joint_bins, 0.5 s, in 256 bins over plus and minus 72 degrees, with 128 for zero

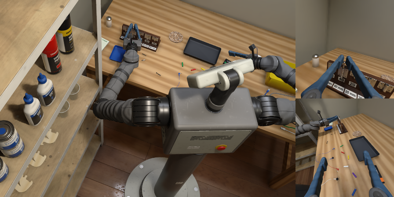R joints 9 81 -23 125 -86 37 -43, 474 -249 168, 47 69 -55, 82 -57 -2, 124. L joints 26 30 -37 88 -35 -28 -92, 751 237 119, 99 -10 -2, -10 -100 0, 7. Camera -526 396 1495, 50 -13 -86, -7 -99 11

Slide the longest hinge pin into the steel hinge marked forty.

128 128 128 128 128 128 128 255 127 126 129 125 123 131 130 31
